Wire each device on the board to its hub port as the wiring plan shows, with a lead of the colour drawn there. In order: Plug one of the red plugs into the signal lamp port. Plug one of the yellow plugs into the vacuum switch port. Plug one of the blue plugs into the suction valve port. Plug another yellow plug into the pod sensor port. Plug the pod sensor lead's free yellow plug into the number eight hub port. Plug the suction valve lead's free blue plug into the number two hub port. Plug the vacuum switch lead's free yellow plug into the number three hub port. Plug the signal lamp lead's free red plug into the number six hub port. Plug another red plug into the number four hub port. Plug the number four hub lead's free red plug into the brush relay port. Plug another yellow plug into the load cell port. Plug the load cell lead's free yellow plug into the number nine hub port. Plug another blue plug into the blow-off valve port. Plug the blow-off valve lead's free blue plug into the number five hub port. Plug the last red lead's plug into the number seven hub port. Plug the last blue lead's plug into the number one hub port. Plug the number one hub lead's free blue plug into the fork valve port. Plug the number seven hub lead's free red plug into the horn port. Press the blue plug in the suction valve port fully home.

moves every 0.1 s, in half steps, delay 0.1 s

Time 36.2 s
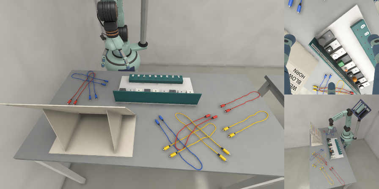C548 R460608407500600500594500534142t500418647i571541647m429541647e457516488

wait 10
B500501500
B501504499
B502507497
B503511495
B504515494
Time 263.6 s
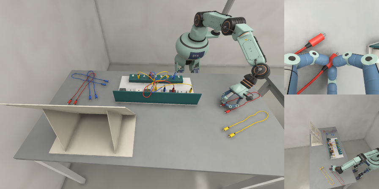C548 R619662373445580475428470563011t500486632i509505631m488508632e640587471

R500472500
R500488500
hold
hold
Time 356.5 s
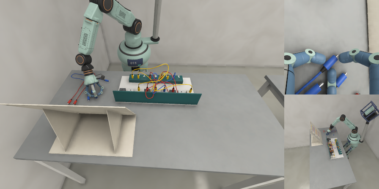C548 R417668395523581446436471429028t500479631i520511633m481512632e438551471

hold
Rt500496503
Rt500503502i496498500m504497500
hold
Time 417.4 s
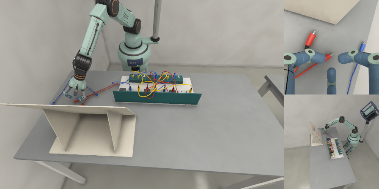C548 R389656384454585474415466540027t500479633i518511632m482511633e448553464

R521500536486510499500
R516502528490506498500
R509502516
R503502507
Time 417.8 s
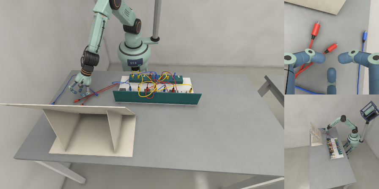C548 R393656392452582468418471550027t500479633i518511632m482511633e451547469

hold
hold
R472524481499510504500
R447546463497518505500
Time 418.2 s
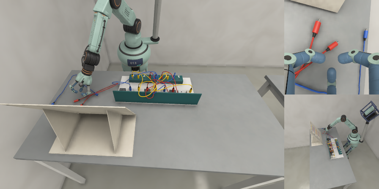C548 R393656393452582469418472550027t500479633i518511632m482511633e452546469

R454552469499514504500
R475542484
R489530495
R496522499
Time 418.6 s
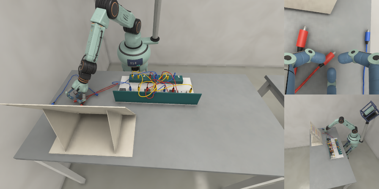C548 R385666387448581473424470557027t500479633i518511632m482511633e447557462

R498518500
R500514500
hold
hold
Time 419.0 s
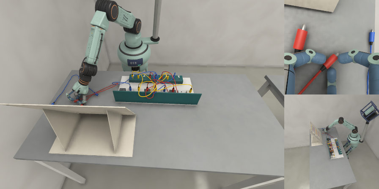C548 R385669387448580472424471558026t500480632i518511632m482511633e446559461

Rt500504501i496498500m504497500
hold
Rt500504500i496497500
R496510501t500504500i496497500m504497500
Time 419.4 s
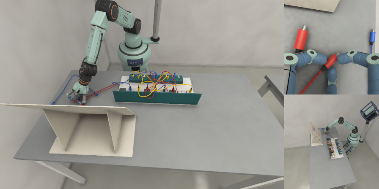C548 R385669387448581472424471558020t500483632i516510632m485510633e446559461

Ri496497500m504497500
Rt500499501i496498500m499499500
Rt500499500i499500500m500498499
Rt500502498i496498497m503497497
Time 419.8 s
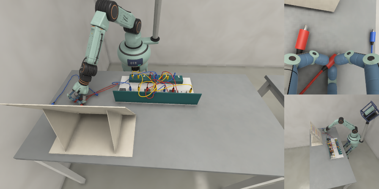C548 R385669387448581472424471558013t500485632i513507633m488509633e446560461

Rt500503498m505496497
hold
R498502501t500503499
R498492501t500504498i497499499m505495496
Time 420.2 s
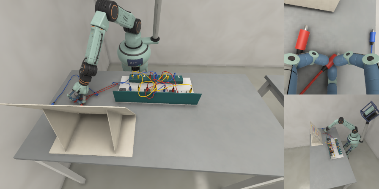C548 R385669387448580472424471558012t500485632i511506630m488509632e446560461

R498480500
R498466500t500506497i497499500m507494495
R500456500t500505497i499499501m506494496
R500454500
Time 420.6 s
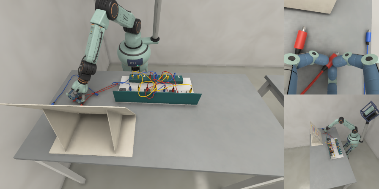C548 R384665387447580472424470557010t500485632i509505630m488508632e447557462

R500472500i500499500
R500490500m505493495
hold
hold
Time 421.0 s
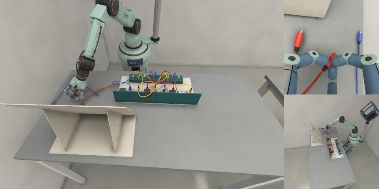C548 R384659387447580472424470557010t500485632i509505631m489508633e448554464

Ri506503504
Ri502502503
Ri499500502
hold
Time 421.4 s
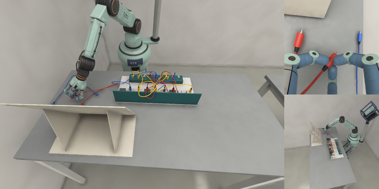C548 R384659387447580472424470557012t500485632i512507633m489508633e448554464

Ri497499501
Ri497499501
hold
hold
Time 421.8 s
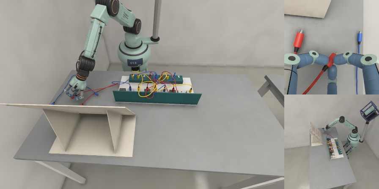C548 R384659387447580472424470557012t500485632i511506635m488508633e448554464

hold
hold
hold
R507474506i503501503
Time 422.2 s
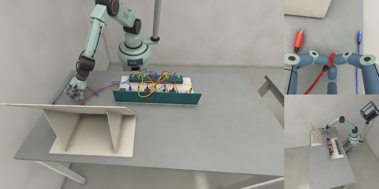C548 R384659387447580472424470557011t500485632i510506635m488508633e448554464

R517448514
R535426525504494501500i503501503
R548418532509484504500i503501503
R559418538517472506500i502501503
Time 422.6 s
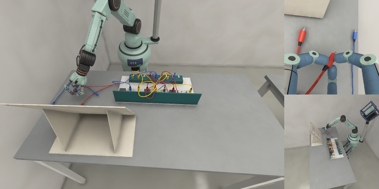C548 R388649390448580472423469556013t500485632i513507638m489508633e451546469

R569424540523464507500
R574430542529456509500
R576438542531454509500
R579446541531452509500
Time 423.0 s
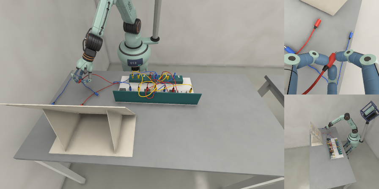C548 R403632398450582471414458529014t500485632i515508641m489508633e461532483

R581454539530450511500
R581460539530448511500
R581466539530448511500
R584470538532444512500
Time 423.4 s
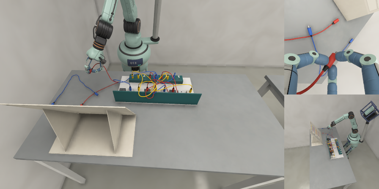C548 R420622407454584471415448487015t500485632i515508641m489508633e469524496

R582476535532444512500
R581480533530444511500
R579484533530444513500
R579490533530442513500
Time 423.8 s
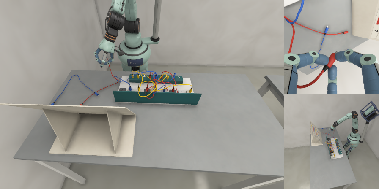C548 R439616416458586471439450438015t500485632i515508641m489508633e475519510

R579494531530442513500
R578498526530440513500
R578502526529440515500
R575508523527440515500
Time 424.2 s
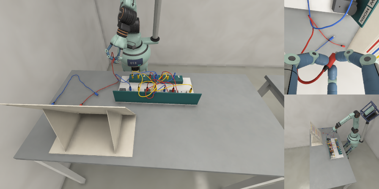C548 R454615422461587472473460413014t500485632i515508641m489508633e476517515

R573512523527438515500
R571516521529438515500
R569518520529440515500
R566524517527440515500
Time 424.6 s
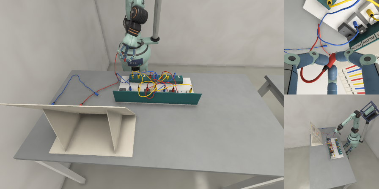C548 R472618427463589473525481405014t500485632i515508641m489508633e477517516

R562530514525440514500
R559536512525438516500
R557542511525438516500
R555552509525438516500
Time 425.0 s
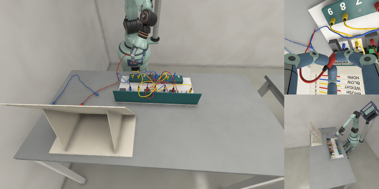C548 R483623430464589473561501421014t500485632i515508641m489508633e479518513

R550562505523442516500
R540574503518456510500
R531584501511472507500
R518576500505488503500
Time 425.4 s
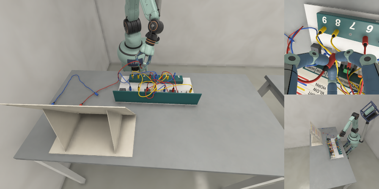C548 R495639432465590474587521456014t500485632i515508641m489508633e487523500

R508558500
R502534500
R500512500499500498500
hold
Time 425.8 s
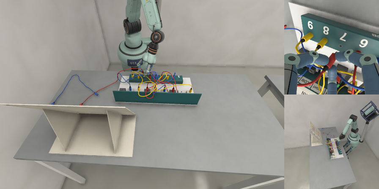C548 R496649431465590474588523459015t500485632i515508641m489508633e490526495

hold
R498516500492500498500
R496528499489502495500
R498526500493502496500
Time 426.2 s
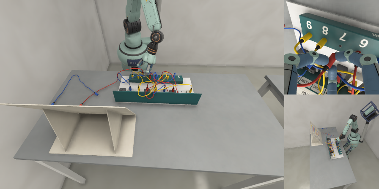C548 R496650431466589471589521458014t500485632i515508641m489508633e490526494

R500516500496502499500
R501514502
R501512502
R505508503505500495500
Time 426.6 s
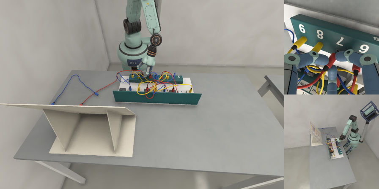C548 R496655431467589468588518456014t500485632i515508641m489508633e492527492

R507502506509500490500
R507502506511500486500
R507502506512500484500
R503502503515500481500
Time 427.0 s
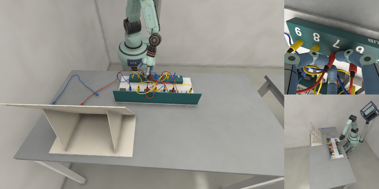C548 R498655432472592473589514457015t500485632i515508641m488508633e490527492

R500500500515500481500
R500500498509500488500
hold
hold
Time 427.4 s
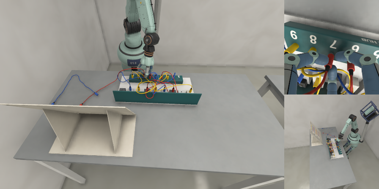C548 R498655433483597481590507458015t500485632i515508641m488508633e487526493

hold
R500504500500500498500
R500506500499500498500
R500508500
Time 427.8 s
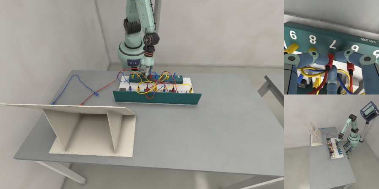C548 R498656433484597481590507458015t500485632i515508641m488508632e487526493

R500510500
R500512500
R500510500
hold
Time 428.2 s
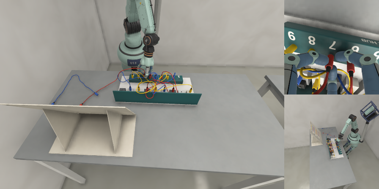C548 R498657433484597480591506458014t500485631i515508641m489508632e487526492

R500506500
hold
hold
R500502500t500495502i502502492m493502502
R500498500502500499500t500494502m492502502
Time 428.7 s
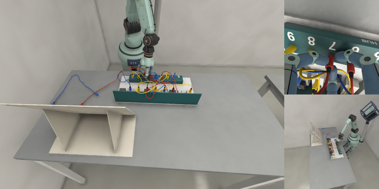C548 R498657433484597480591506458015t500485631i515508639m488508631e487527492

R498490500507500497500t500494502m492502502
R498482500509500496500i501501498m495502501
R498476500511500496500t500500499
R498474500511502496500t500501499
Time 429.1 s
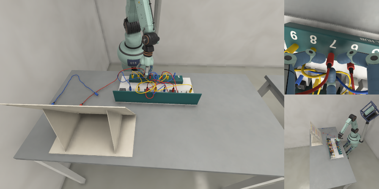C548 R498654433487598485591506458025t500479633i516510633m481510633e486526493

R500484500m501499500
R500494500502500499500t500501500m503499499
hold
hold
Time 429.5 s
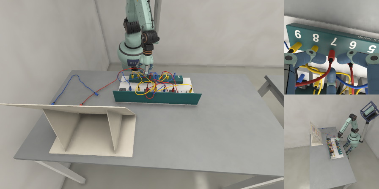C548 R498651433488599489591506458023t500481632i516510633m482510633e485525494

R498502500503500497500t500504500i496497500m504498500
R497502497507500496500i495497500m504498500
Rt500504500m504498500
Rt500504500i495497499m504497500
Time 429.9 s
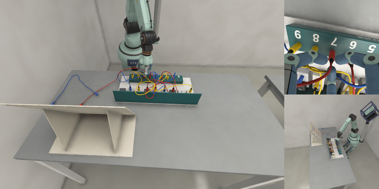C548 R498651433490599492591506458015t500485632i512507633m486508633e485526493

R500502500t500504500i495497499m504497500
R498506500t500504500i495497500m504497500
R499512498t500504500i496498500m505498500
R499514496t500504500i496498500m505498500
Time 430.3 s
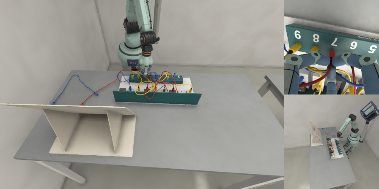C548 R498652433490599492591506458005t500489632i508504633m490505633e485526493

R499514498t500501499i498499498m503499498
R498516500t500505497i492496495m508496495
R498516500t500509494i488493491m512493491
R498514500t500510494i487493490m513492490
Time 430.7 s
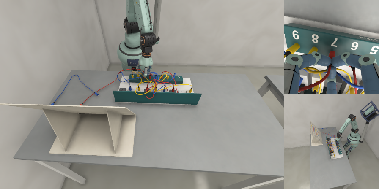C548 R498654432490599492591506458003t500490632i507504632m491505632e485527491

hold
hold
hold
R500504500t500507496i490494493m510494493
R502496500t500493505i504502504m497502503
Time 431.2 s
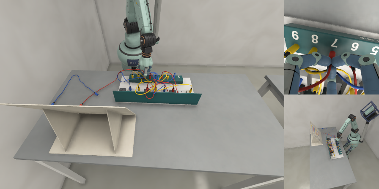C548 R498654433490599492591506458003t500490632i507504632m491505633e485527491

R502486500t500477510i522513510m480511510
R501476502t500473510i529517511m473515511
R501460502t500478505m473516508
R504444501m479512503
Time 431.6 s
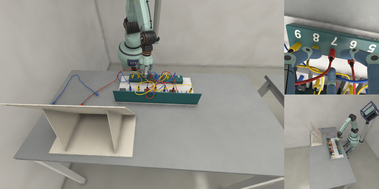C548 R498650433490599492591506458049t500467642i528516643m472516643e485526493

R503430503m486508500
R503428503m496502500
R503452503t500498501m504498500
Rm507496500
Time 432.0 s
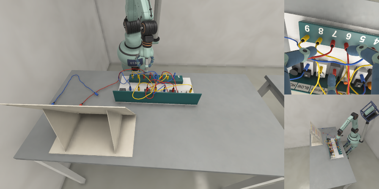C548 R499636433490599492591505458071t500460643i536521644m457525644e482521502

R500500498
hold
R498498500500500498500t500503497i495497493m507496493
R492480500499506496500t500509493i490494489m511493489
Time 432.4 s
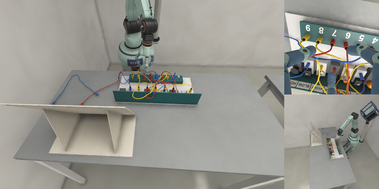C548 R499635433490599492591506458067t500459644i536521643m464521644e482521503

R479462495500514492500t500511489i490494490m510494490
R457454490499526485500t500510492i491495495m509495495
R434460485499534479500i492495498m508496498
R414470482498538475500i495497500m505497500
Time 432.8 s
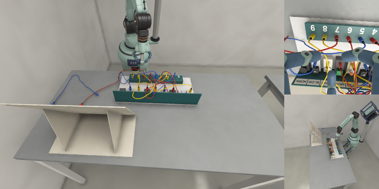C548 R490627431500600492582496443037t500472633i522513633m478513633e478519509

R404482480498540475500t500503499i496498500m504498500
R399492477497542477500t500505500
R395500476499542477500t500500499i497498499m504498499
R392506477500540475500t500502498i492495496m508495496
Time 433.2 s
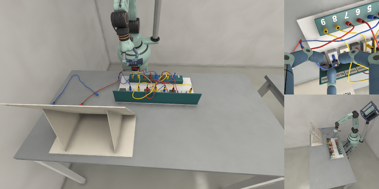C548 R472624427514598489562482424029t500476633i519511633m481511633e475519509

R392512477497540477500t500502499i497499498m503498498
R394518478497540479500t500507498i494497497m505497497
R394522478497540477500t500502501i504503502m495503502
R396526478499538477500
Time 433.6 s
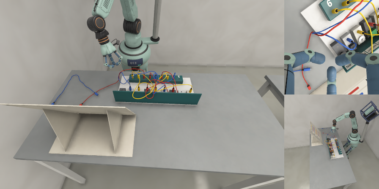C548 R447627421530593480528471408018t500480631i513508630m486508630e464523498

R398530479499538479500
R399538477497540479500m498501501
R403544477497538477500
R405554478497538477500
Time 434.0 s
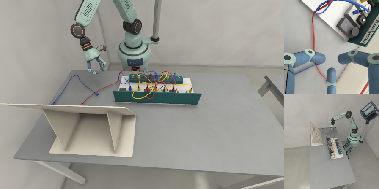C548 R428634416538588471500469405026t500479632i518511632m482511632e453529491

R411562477497538479500
R427568479498532483500
R447572482497526485500
R470566487498516491500
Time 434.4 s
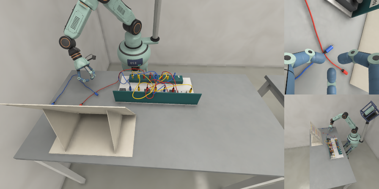C548 R410647411542581460472470409026t500479632i518511632m482511632e436541483

R487554493
R499530496
hold
hold
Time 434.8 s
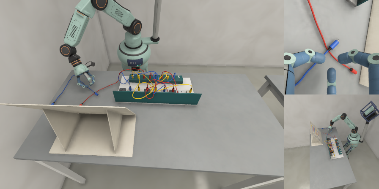C548 R407656409542580457467470411027t500479632i518511632m482511632e430549479

hold
R524512477500498500500
R546524453502494500500
R556528443501492502500
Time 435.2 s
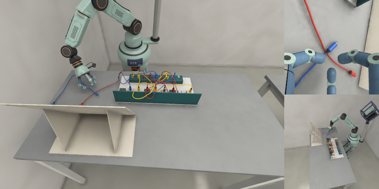C548 R411658406543580458468470410027t500479632i518511632m482511632e430549477

R551528446500494502500
R534532467
R516536485500498500500
R505530497
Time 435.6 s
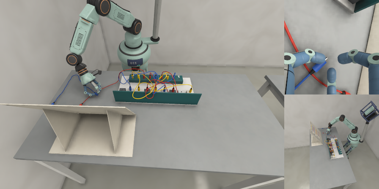C548 R420665397544581460471471409027t500479632i518511632m482511632e434554470

R502522500
R497514503
R493506504
R488504509
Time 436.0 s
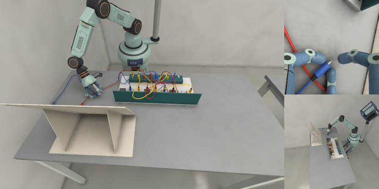C548 R420668397544581461472471409026t500479632i518511632m482511632e433557469

R484504515t500499501
R484504515
R487506511t500498502
R492508506
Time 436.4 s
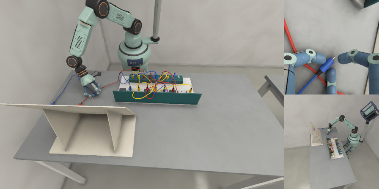C548 R417668400544581461472471409025t500480632i518511632m482511632e431557470

R497512503
Rt500497502
Rt500496502
hold
Rt500495503m499498501
Rt500491503i503501501m496500501
